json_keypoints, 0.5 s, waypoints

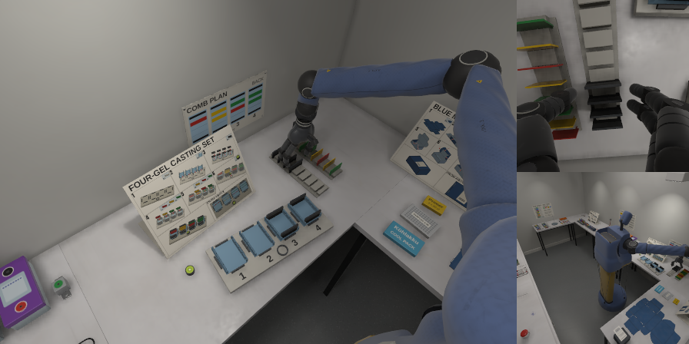R 804 -476 80, 0 0 -100, 3 100 0, 89, tips 0 -56 176, 15 55 178, -15 55 178. Base. Camera 196 169 1001, 51 -38 -77, -55 -83 5
{"arm": {"points": [803.9, -475.7, 200.1, 802.1, -530.0, 80.1, 805.3, -421.5, 80.0], "thumb": [0.0, -56.0, 176.4], "index": [15.2, 55.1, 178.4], "middle": [-15.2, 55.0, 178.2]}, "base": [0.0, 0.0, 0.000]}

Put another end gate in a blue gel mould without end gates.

{"arm": {"points": [803.7, -475.2, 168.7, 801.8, -532.2, 48.8, 805.1, -418.4, 48.7], "thumb": [0.0, -58.7, 176.3], "index": [15.2, 57.7, 177.6], "middle": [-15.2, 57.8, 178.2]}, "base": [-0.1, 0.0, 0.000]}
